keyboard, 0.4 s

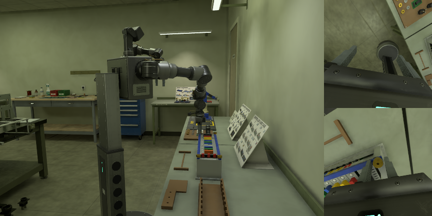R 279 466 1859, 0 100 0, 31 0 95, 34. L -20 127 2284, 0 100 0, 54 0 -84, 110. Base. Camera 605, 0 15 99, 100 2 0

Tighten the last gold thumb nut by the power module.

R> r1 x32
